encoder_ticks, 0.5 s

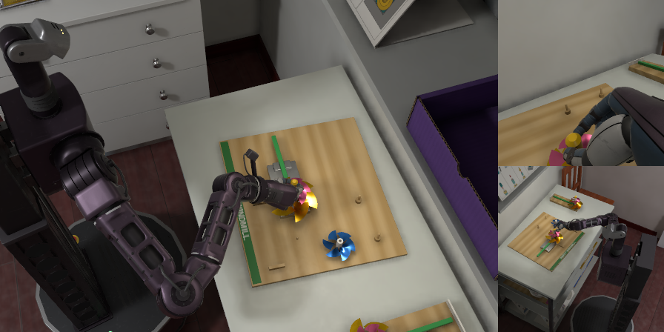R joints 19 68 -25 128 20 -69 126, 507 -291 124, 63 39 -67, 52 -85 -1, 6, tips 13 25 104, 13 51 105, 5 37 55, -8 34 50, -18 34 45. Torso joints 568. Base. Camera 75 -879 1358, 25 47 -85, 88 -47 -1
2259,2818,1764,3503,2280,1258,3477,6,13,25,104,13,51,105,5,37,55,-8,34,50,-18,34,45,568,0,0,2048

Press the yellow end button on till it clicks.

2253,2816,1763,3501,2272,1262,3480,0,13,33,102,14,45,103,5,38,54,-9,36,48,-18,35,44,568,0,0,2048
